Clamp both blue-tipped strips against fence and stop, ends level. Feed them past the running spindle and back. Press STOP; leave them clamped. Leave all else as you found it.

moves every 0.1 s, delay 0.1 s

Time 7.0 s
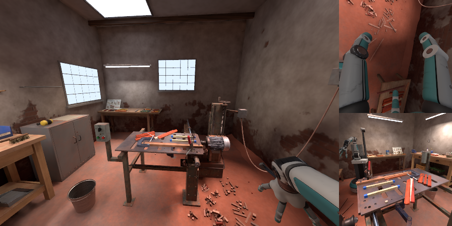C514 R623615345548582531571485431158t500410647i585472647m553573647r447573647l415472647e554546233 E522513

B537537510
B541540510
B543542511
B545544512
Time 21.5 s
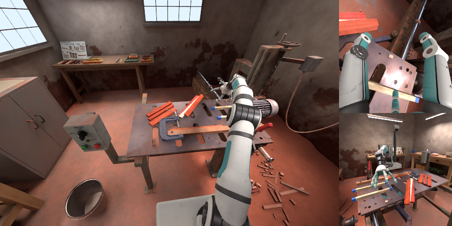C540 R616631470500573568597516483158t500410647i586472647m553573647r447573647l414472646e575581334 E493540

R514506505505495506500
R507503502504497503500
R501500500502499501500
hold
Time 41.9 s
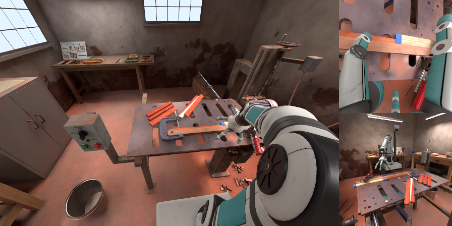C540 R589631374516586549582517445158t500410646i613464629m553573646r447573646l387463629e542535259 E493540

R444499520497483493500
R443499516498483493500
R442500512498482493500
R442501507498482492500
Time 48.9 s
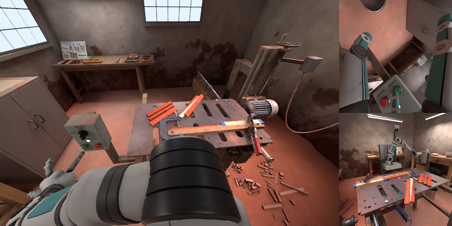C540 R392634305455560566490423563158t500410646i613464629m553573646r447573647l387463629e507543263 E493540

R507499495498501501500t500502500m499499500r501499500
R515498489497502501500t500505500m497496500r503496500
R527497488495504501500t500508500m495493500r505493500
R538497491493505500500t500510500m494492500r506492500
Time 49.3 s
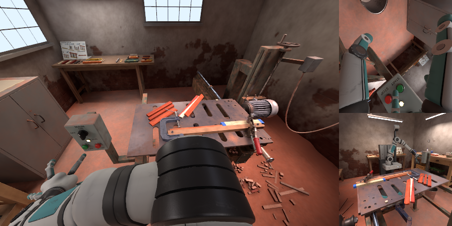C540 R398633301456563565493426567154t500415647i613464629m550569647r450569647l387463629e512541263 E493540

R548498498492507500500t500510500m494491500r506491499
R555499506492509501500t500508500m494491500r506491500
R556500515492511501500t500506500m493491500r506491500
R555500522492513501500t500505500m493491500r506492500
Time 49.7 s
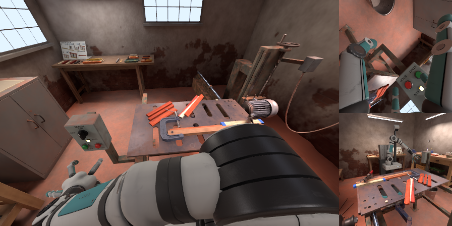C540 R417633302462569562501433574132t500425647i613464629m544559647r456560647l387463629e525537263 E493540

R552500528492514502500t500506500m493491500r507491500
R550500532492515502500t500507500m493491500r507491500
R548500536493516502500t500508500m493491500r507491500
R545500538494516502500t500508500m493490500r507491500
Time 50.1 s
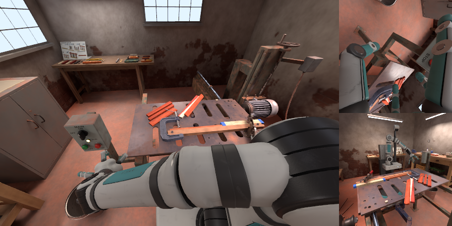C540 R441634316474575560522444580106t500434647i613464629m534548647r465548647l387463629e545535263 E493540

R543499540495517502500t500508500m493490500r507491500
R542499542495517503500t500508500m493490500r507490500
R541498543496518503500t500508500m493490500r507490500
R541498543496518503500t500509500m493490500r507490500
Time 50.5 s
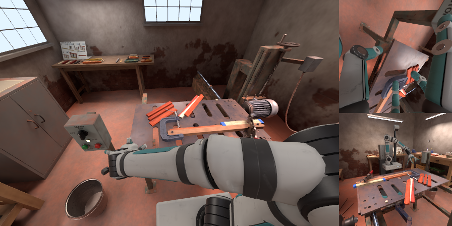C540 R457634331483579559541451577085t500443647i613464629m527538647r472539647l387463629e550535261 E493540

R541498543497518503500t500510500m493490500r507490500
R541498543497518504500t500511500m497496500r503495500
R541498542497518504500t500511500m497496500r503495500
R542497541498518504500t500511500
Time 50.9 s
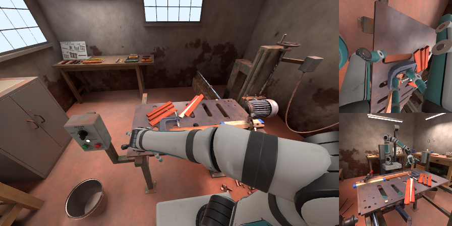C540 R477633352495582557565459564060t500457647i613464629m521528647r479529647l387463629e550535259 E493540

R544496540499518504500t500505500m500499500r501499500
R546496538499518504500t500507498i498500502m495494498r505494498l501500501
R548496536499517504500t500502500i500500501m500499500r501500500l501500500
R549496533499517504500t500502500m499500500r501499500
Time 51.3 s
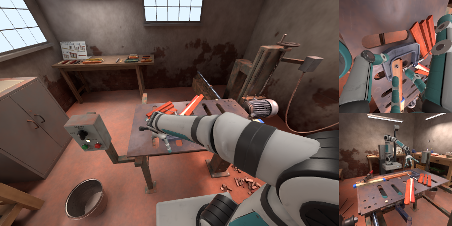C540 R497632368504584554582466546048t500465646i613463629m518524646r482525646l388463630e547535259 E493540

R551496529500517504500t500507498i498501502m497496498r503496498l501500501
R553495527501516504500t500502500i500500499m501502500r499501500l498499498
R555495523501515504500
R556495519500515504500i503499497l497499497
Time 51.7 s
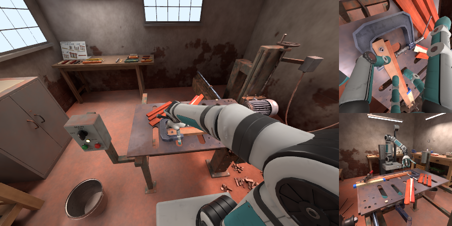C540 R520631379511585552593472525046t500468646i610465632m518525646r482525646l390464632e545535260 E493540

R557495515501514504500l497499497
R558495511501513503500
R559495507501512503500
R560496504501512504500i503499497
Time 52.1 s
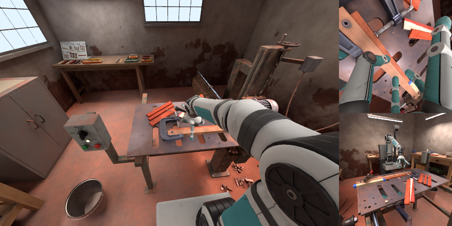C540 R544629384516585550597478506049t500467646i611464631m519527646r481526646l389464631e544535260 E493540

R560495500502511504500
R559495497502510503500
R559496494501509503500
R559497492501509503500
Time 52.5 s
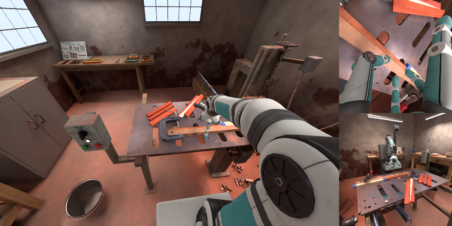C540 R570627384518585549598485491049t500467646i612464630m519527646r481526646l389464631e543535260 E493540

R559497489501508503500
R558497487502507503500
R557498485502507503500
R557499482501507503500
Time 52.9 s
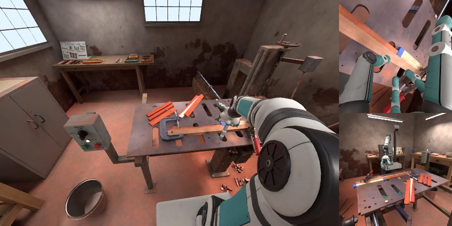C540 R592626379518585549598490481049t500467646i612464630m519527646r481526646l389464631e543535261 E493540

R556501480501506503500
R555502479502506504500
R554504478502506504500
R552507477501506504500
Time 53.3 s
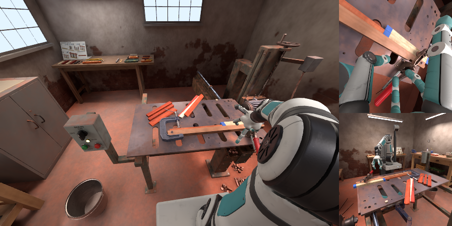C540 R618627369517585550596498471049t500467646i612464630m519527646r481526646l389464631e547535267 E493540

R545511480501505503500
R535514484501504503500
R522515490501503503500
R512514495501502502500
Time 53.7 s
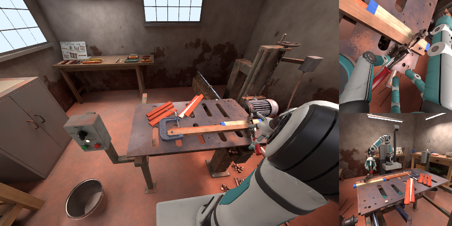C540 R634633363515585550594504465049t500467646i612464630m519527646r481526646l389464631e554536272 E493540

R505508498
R501502499500501500500
hold
R499499500
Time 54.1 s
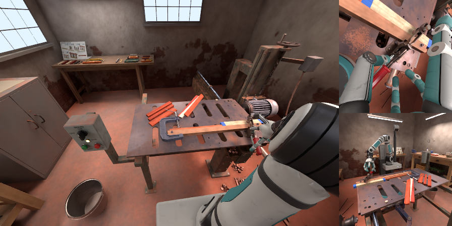C540 R635635362515585551593504464049t500467646i612464630m519527646r481526646l389464631e555536273 E493540

hold
hold
R499500499
R498500499
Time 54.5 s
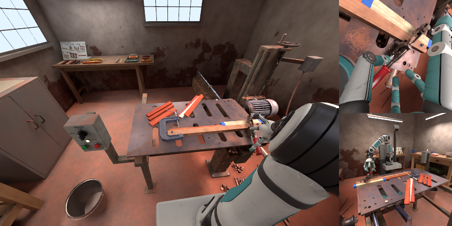C540 R635635362515585550593504464049t500467646i612464630m519527646r481526646l389464631e555536273 E493540

hold
hold
hold
hold
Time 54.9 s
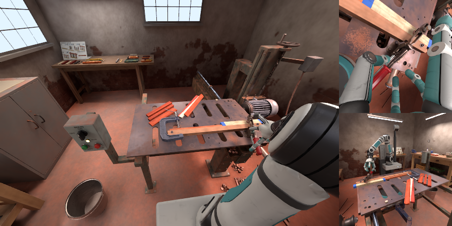C540 R634635362516585550593504464049t500467646i612464630m519527646r481526646l389464631e555536273 E493540

R500507500t500501500i501499499m500499500r501499500
R500515500t500504500m498497500r503496500
R500519500
R500518499t500504500i501500499m498497500r503496500
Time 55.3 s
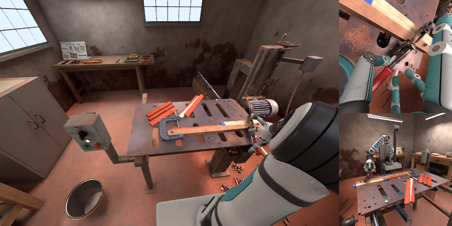C540 R634640362515585550593504464046t500469646i612463630m519525646r482525646l389464631e556536274 E493540

R499517499t500504500m498497500r503496500
R500514499t500504500m498497500r503496500
R500508500t500504500m498497500r503496500
Rt500504500m498497500r503496500
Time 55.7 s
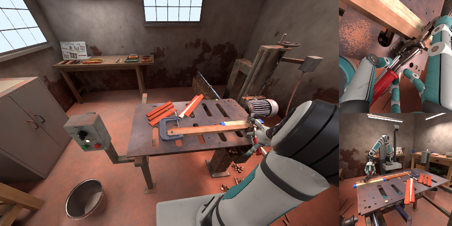C540 R634647362515585550593504464035t500475646i611464631m516522646r486520647l389464631e559537276 E493540

Rt500504500m497497500r503496500l498500498
Rt500504500m497497500r503496500
Rt500504500m497497500r503496500
Rt500504500m498496500r502497500
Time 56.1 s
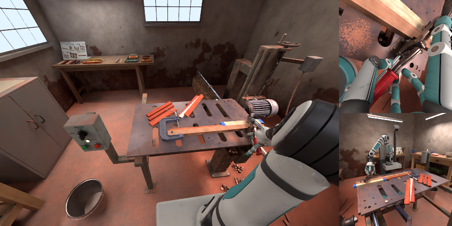C540 R634647362515585550593504464027t500479646i611464631m513519646r488516647l390464632e559537277 E493540

Rt500504500m498496500r500500499
Rt500504500m498496500
Rt500504500m497496500
Rt500504500m497496500
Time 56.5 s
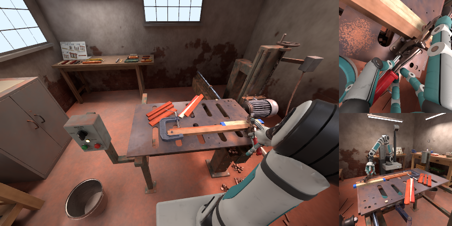C540 R634647362515585550593504464020t500484646i611464631m511515647r489516647l390465632e559537276 E493540

Rt500504500m497496500
Rt500505500m497496500
Rt500499500m497496500
Rm497496500
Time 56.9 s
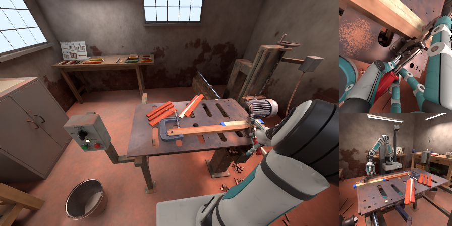C540 R634647362515585550593504464014t500487647i611464631m508510647r489517647l390465632e559537276 E493540

Rm497496500
Rt500508497m497495497r503495498l498499498
Rt500518490i499500501m491488490r508488493l500499500
R499499501t500527482i496501504m487482483r513481487l503501503
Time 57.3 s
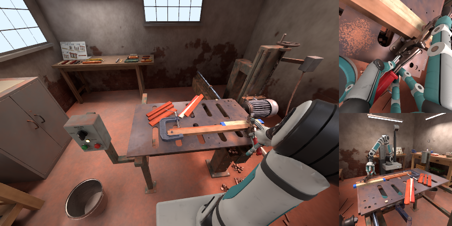C540 R634647362515585550593504464012t500487647i611464631m506508647r489516646l390464632e559537276 E493540

R499499502t500527480i493502506m486480482r513481486l506502505
R500499502i493503506r512480486l507503506
R500499502i494502505m488479483r510480486l506502505
R500498503i495502504m489479483r508480487l505501503
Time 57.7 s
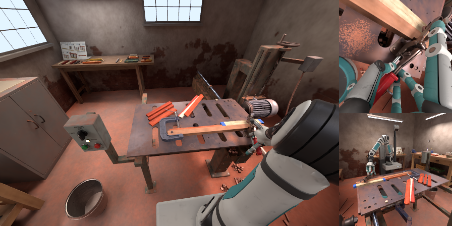C540 R634647363515585550593504464007t500490645i604466637m504508646r494515645l397467637e560537277 E493540

Rl503501502
R500499504
R499499506m490478483r507480487l504502503
R499498508
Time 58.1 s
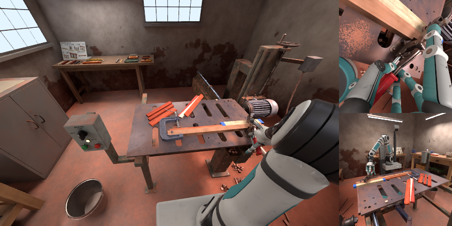C540 R634647363515585550593504464007t500490645i601467640m503509646r494515645l400467639e560537277 E493540

R499499513t500524482i499500500m492478484l504501502
R498499518
R497499524m490479484r510481487
R496499530i496501502m490479484r511481486l503501501
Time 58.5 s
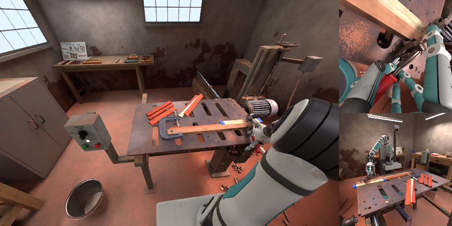C540 R634647368515585550593504464007t500491645i599468640m501509645r492514645l404469642e560538279 E493540

R496499535i494502503l504501502
R496500539i494502504l505502502
R495500540i495502503l504502502
R495500540i496502502
